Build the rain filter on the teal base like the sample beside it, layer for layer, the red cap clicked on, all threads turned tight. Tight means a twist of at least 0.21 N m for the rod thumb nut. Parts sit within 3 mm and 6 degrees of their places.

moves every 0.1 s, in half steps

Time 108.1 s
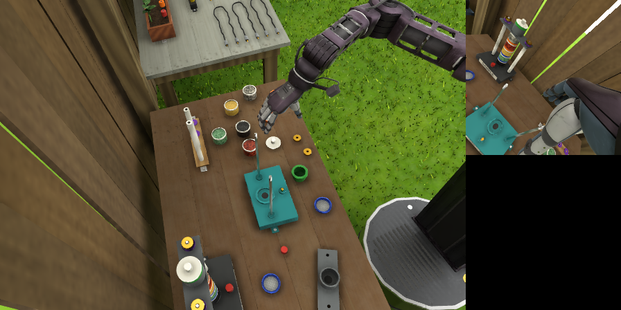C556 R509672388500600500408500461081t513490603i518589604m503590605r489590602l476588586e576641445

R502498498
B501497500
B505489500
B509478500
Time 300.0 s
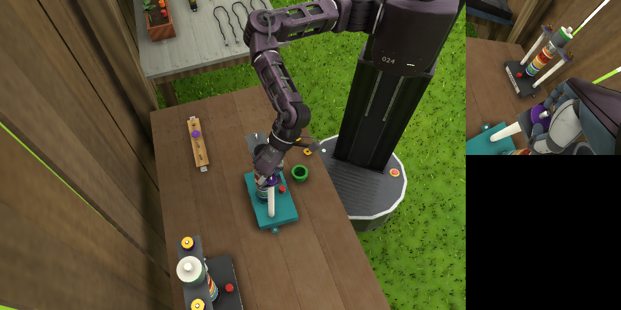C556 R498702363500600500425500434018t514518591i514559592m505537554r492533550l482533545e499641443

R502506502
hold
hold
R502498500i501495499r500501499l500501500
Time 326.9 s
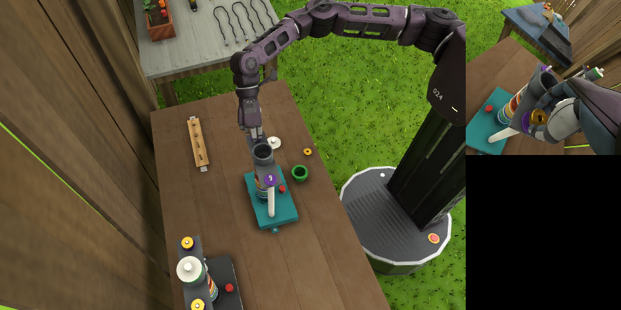C556 R490695399500600500506500400023t513520605i520555605m506556605r491536547l482535543e540648460

R502510498
hold
R504500498
hold
hold
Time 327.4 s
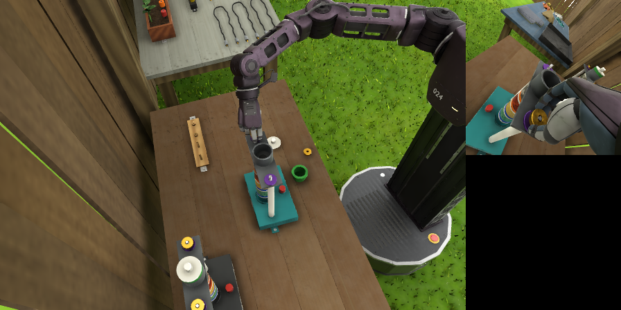C556 R490696399500600500506500400023t513520605i520555605m506556605r491536547l482535543e540649460

R502500498500536500500e508482530
R502500498500572500500
R504498500500588500500t500514497i500495499e520444544
R502500500500590500500
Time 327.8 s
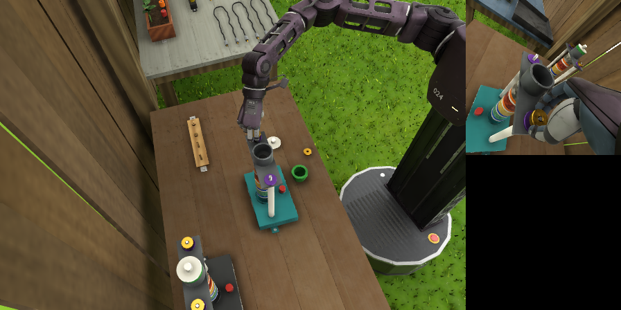C556 R490696399500600501465501406023t512520605i520554605m506556605r491536547l482535543e543642467

R502500498500586500500
R504498498500580500500
R504500500500580500500t503513497m499493497e508456474
R504500500500584500500e498494482
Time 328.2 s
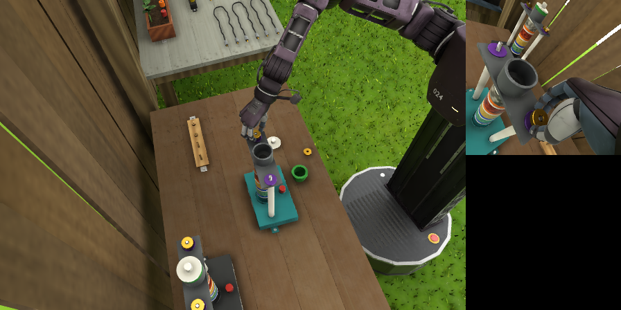C556 R490696399500600501418501442023t511521604i521555606m506557606r491536547l482535543e546628464

R502498500498564500500t505512497i498494498m499491496
R502498500500532502500e496506492
R504498498500510500500
hold
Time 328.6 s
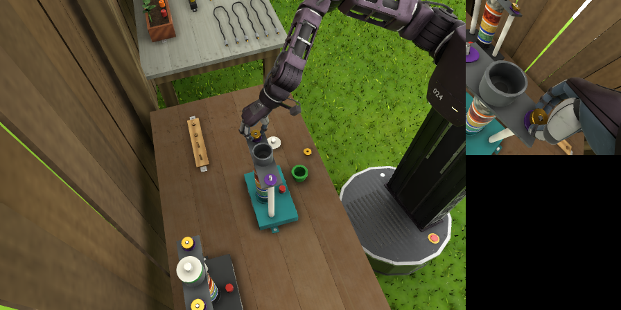C556 R490696399500600500405500468023t513521604i520556605m505557605r491536547l482535543e545629462

Rt502511498m500493498
Rt501505499i500496499m500496499
R504498498502502500500t500499500i500501500m500501500e498510504
Rt500498500i500502500m500502500e496514506
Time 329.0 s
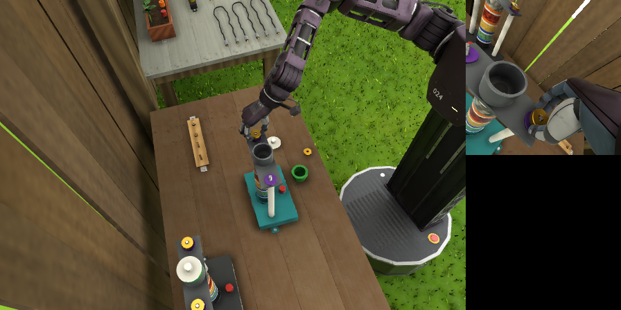C556 R490696399500600500405500468024t513520604i520556606m505558605r491536547l482535543e545630462

Rt500496500i500504500m500504500
R494500490t500493500i500509500m500507500r500499502l500499502e494518498
R480502472t500495500i500507500r500499503l500499503e486532478
R468506470500498500500m500503500r501497504l501498503
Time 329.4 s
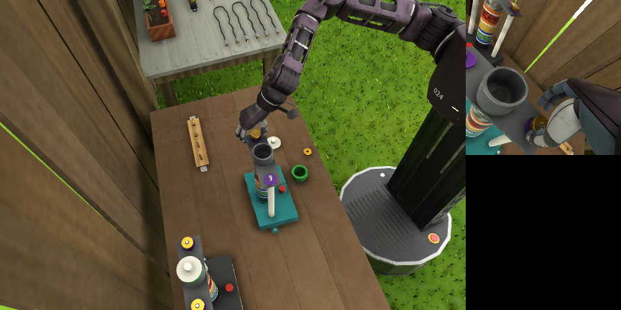C556 R488697396500600501405500469042t513510605i520565606m505565605r491535549l482534545e543634460

R464504478r500499505l501499504
R464500494t499507500l500500503
R464500512t497510500i500499500
R472500530t494510499r500500502l500500501
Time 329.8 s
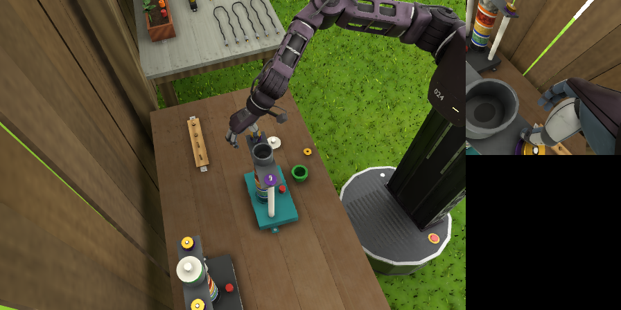C556 R482697394500600500405500468042t520510605i520565606m505565605r491534553l482533548e542637456

R484502548t491508499l500500501
R508502544t489503499
R536500524t492498500r500500501
R546496498t499496501l501500501
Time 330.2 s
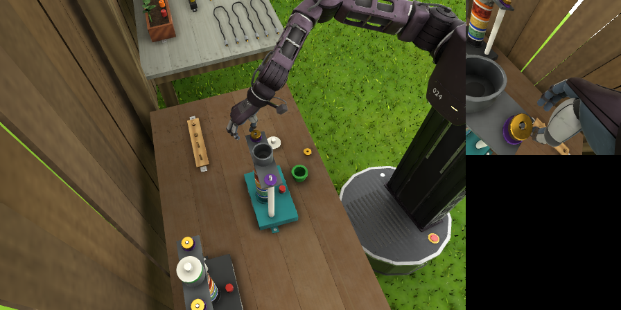C556 R483697402500600500405500468033t509519604i520564606m505565605r492534555l482533549e543638463

R540498480500500500500t502495501
R524500470t505495501e500490486
R508498460t508496501
R490498462t510501501
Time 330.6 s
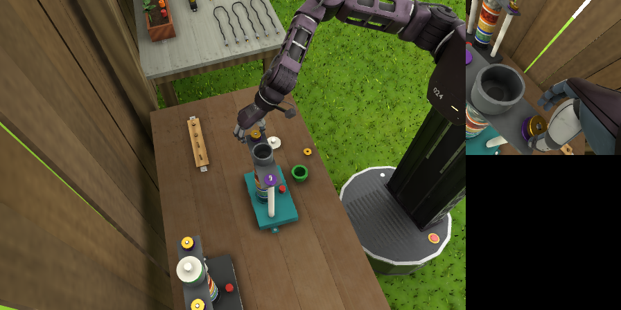C556 R487697398500600500405500468045t506507604i520564606m505565605r492534556l482533550e543636461

R476500472t511506500
R464500490t507511500
R462500510t502512499
R472500528t498511499
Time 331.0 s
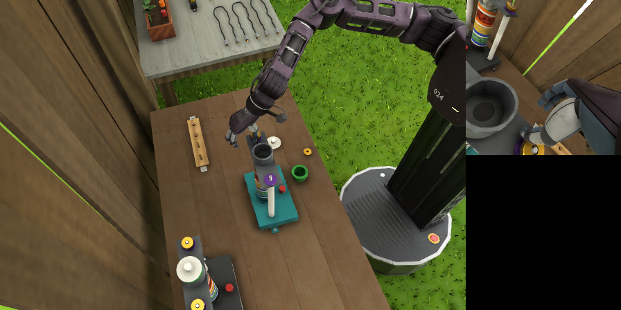C556 R481697395500600500405500468038t522514604i520564606m505565605r492534556l482533550e541638456

R486500544t496508499
R510502540t494502500
R534500524t492497501
R544500500t492494501e508484518
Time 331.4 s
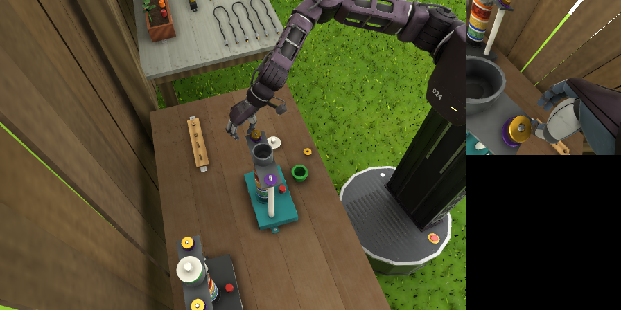C556 R483697402500600500405500468027t513525603i520564606m505565605r492534556l482533550e543638463

R544500482t495489502
R530500468t499488502
R512500458t505489502
R490500462t509495501
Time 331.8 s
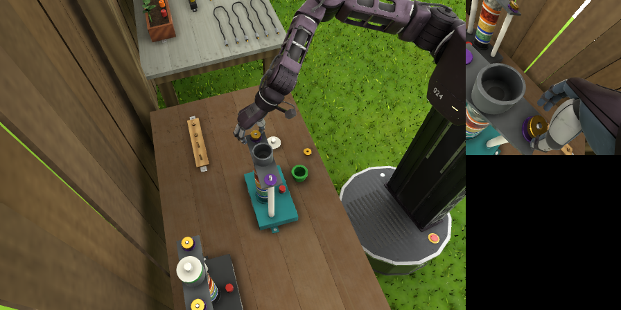C556 R487697396500600500405500468046t504506604i520564606m505565605r492534556l482533550e543636461

R474500472t512502501
R464500490t510509500
R462500508t505514500
R470500528t499516499
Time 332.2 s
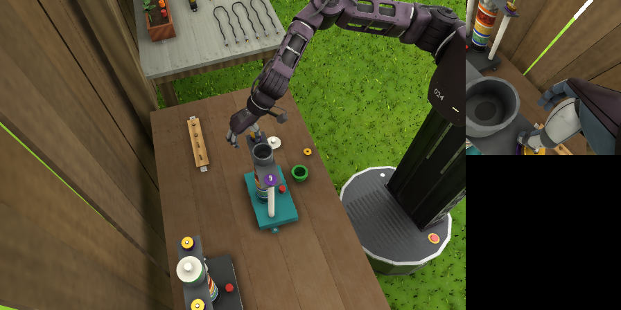C556 R481697394500600500405500468045t524507604i520564606m505565605r492534556l482533550e541638456

R482500544t494515499
R506502544t490510500
R532500528t489502500e510486534
R544500504t491496501
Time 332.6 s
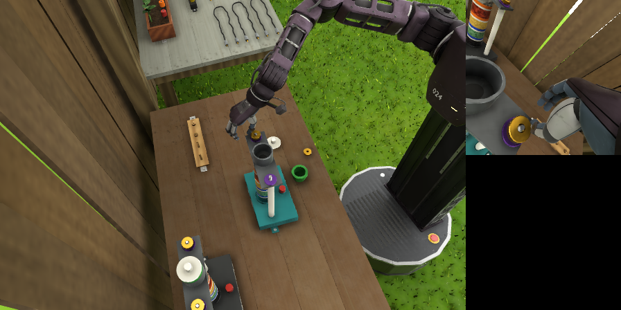C556 R483697402500600500405500468025t514527602i520564606m505565605r492534556l482533550e543637463

R544500482t493491502
R530500468t498488502
R512500458t504487502
R492500460t509492502
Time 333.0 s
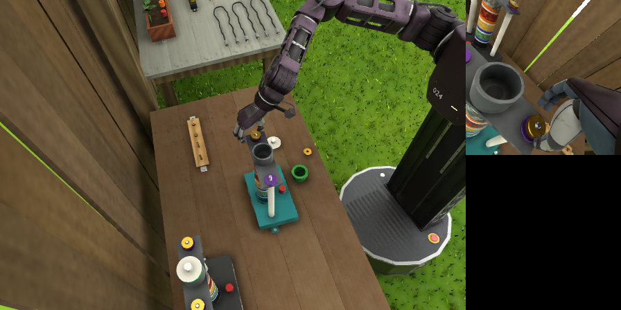C556 R487697397500600500405500468045t500507603i520564606m505565605r492534556l482533550e543636461

R476500468t513500502
R466500486t514509502
R460502504t511516501
R466502526t503519500
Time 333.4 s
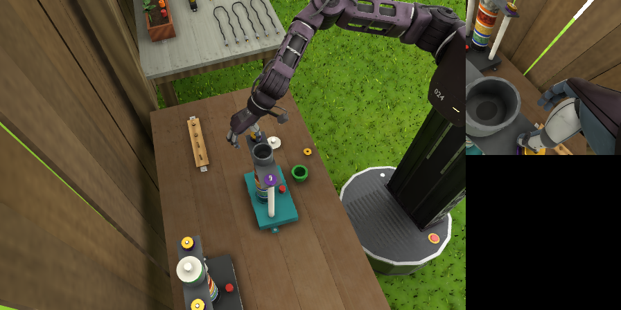C556 R481697394500600500405500468047t524505605i520564606m505565605r492534556l482533550e541638456

R480502546t496517499
R506502546t491513499e506494536
R532502528t489503500e510486534
R544500504t491496501
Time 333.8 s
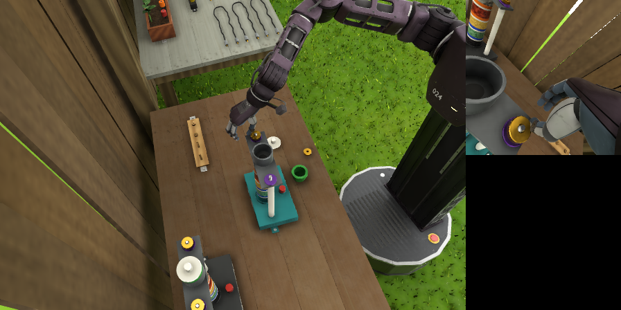C556 R483698402500600500405500469023t515529602i520564606m505565605r492534556l482533550e543637463

R544500482t493490502
R532500468t497485503
R516500458t503483503
R496500458t507486502
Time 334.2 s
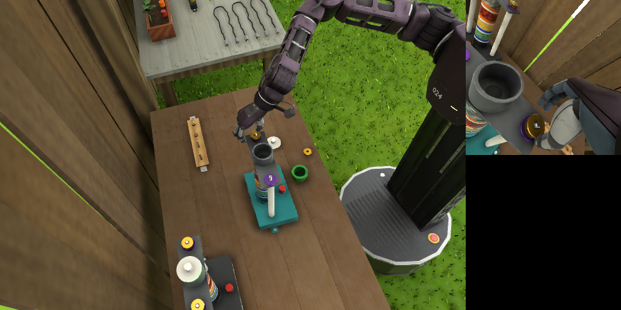C556 R487698398500600500405500468039t499513603i520564606m505565605r492534556l482533550e543636461

R478500466t513495502
R464500484t516505502
R454502502t515514501
R460502522t508520500
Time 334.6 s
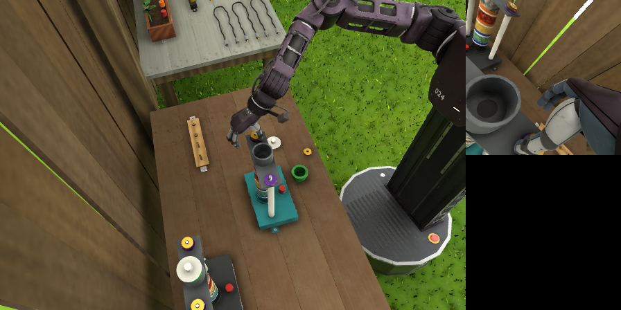C556 R481697395500600500405500468055t524497604i520564606m505565605r492534556l482533550e541639456

R474502544t501524499
R502502550t491521499e508492542
R530502542t485515500e512484544
R546502524t479509501
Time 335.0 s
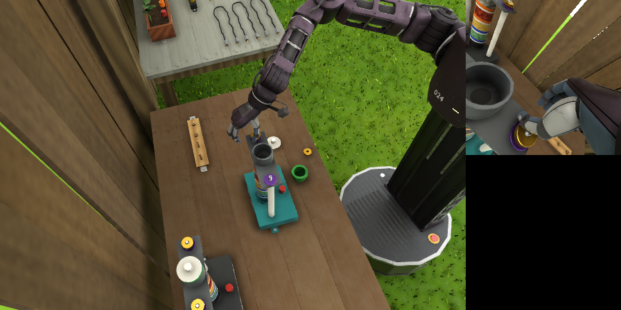C556 R483698399500600499405500468029t536523600i520564606m505565605r492534556l482533550e543637462

R552502506t476500503
R542500500t475489505
R524500504t476481505
Rt477478504
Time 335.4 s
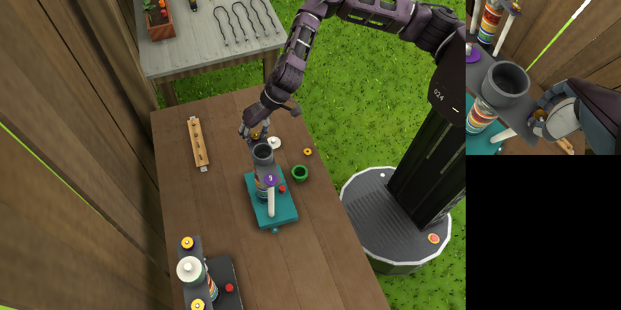C556 R491697399500600500405500468030t514522603i520564606m505565605r492534556l482533550e544635465

Rt479483500
Rt497493501
Rt506499501
Rt510502501
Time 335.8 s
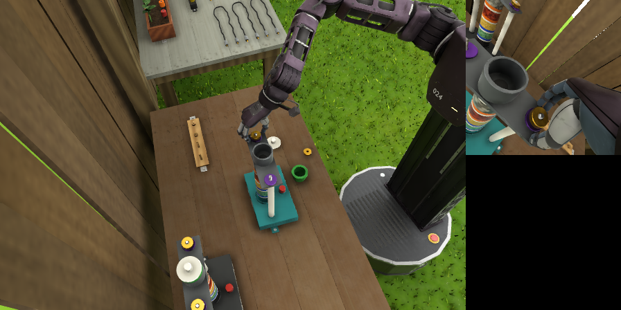C556 R490698399500600500405500468040t508512604i520564606m505565605r492534556l482533550e544636465

R506498496
R506498494
R504498494t501501500
hold
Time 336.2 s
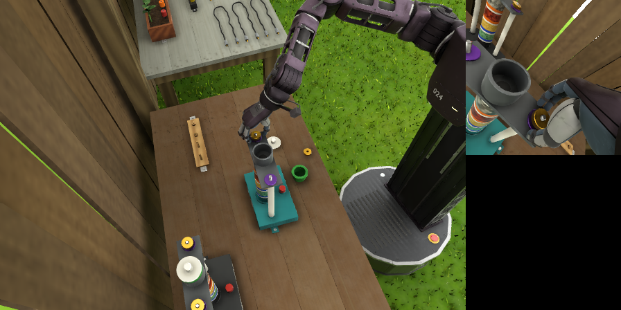C556 R490698399500600500405500468039t512513604i520564606m505565605r492534556l482533550e544636464

hold
hold
R490498482
R476498466
R468498466
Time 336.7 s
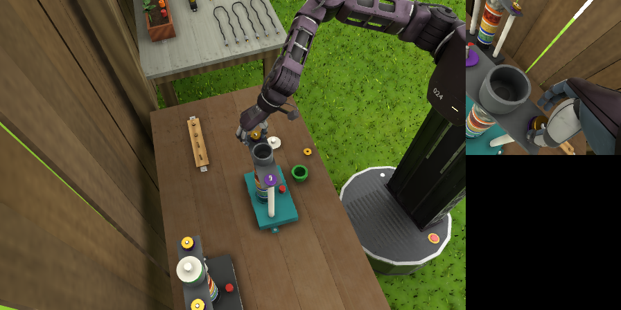C556 R489698396500600500405500468039t512513604i520564606m505565605r492534556l482533550e542637460

R466498480
R466500502t499505500
R468500520
R480498536t496504500e502500518
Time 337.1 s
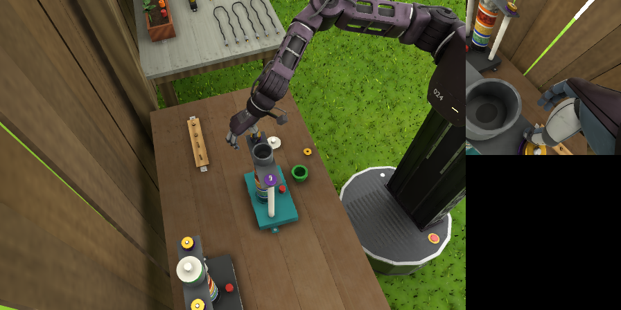C556 R481698394500600500405500468038t518514605i520564606m505565605r492534556l482533550e541639456

R496500546t494502500
R522500534t492498500
R542500514t494495500
R546498492t498493500
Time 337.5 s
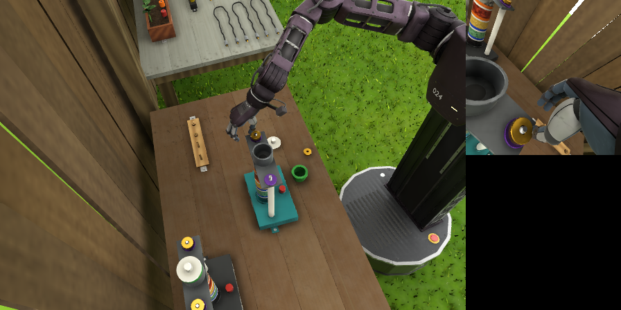C556 R483698401500600500405500468031t509521604i520564606m505565605r492534556l482533550e543637463

R540498476t501491501
R526498462t506488502
R512498454t511485503
R496498456t518487503
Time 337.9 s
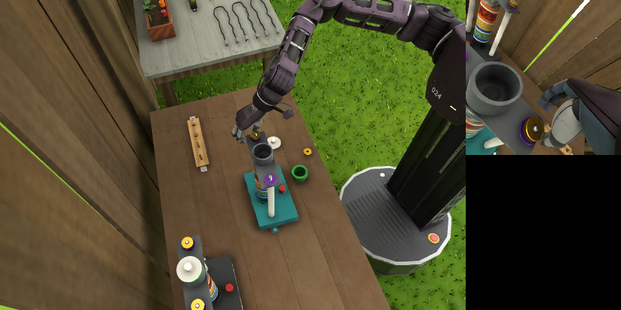C556 R486698397500600501405500468035t493517601i520564606m505565605r492534556l482533550e542637460

R484498464t523490503
R476498478t528496504
R472498496t533503504e498506490
R482498516t535509503
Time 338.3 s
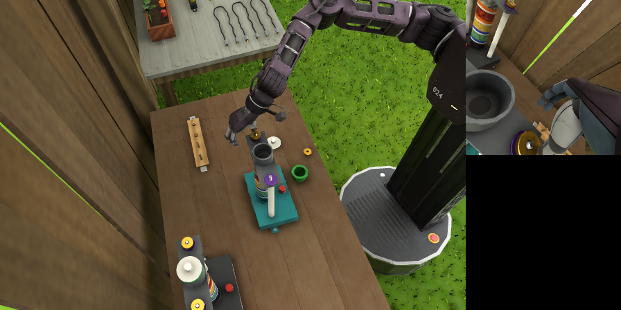C556 R480698397500600501406501467051t496501602i520564606m505565605r492534556l482533550e541639456

R496500528t532514501
R524502522t527515499
R546500508t521512498
R550500486t517506498
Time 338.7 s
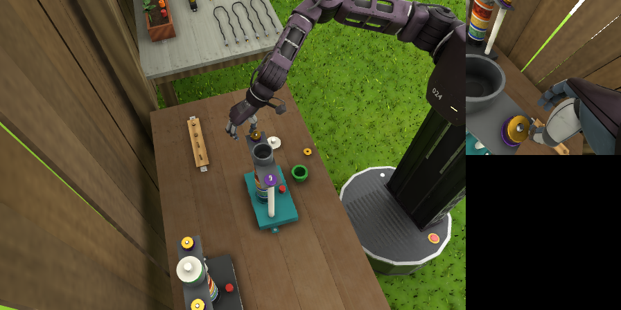C556 R483698402500600501405500467031t515521603i520564606m505565605r492534556l482533550e543638463

R544500464t516498500
R530500448t516493501
R515500440t520490501e492498460
R500500444t526490501e492500458
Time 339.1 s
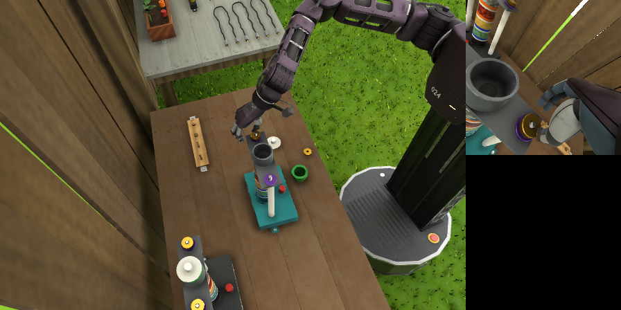C556 R485698399500600501405500468032t501520602i520564606m505565605r492534556l482533550e542637460

R486500452t531492501
R478500468
R476498486t535506501
R484500510t536513501
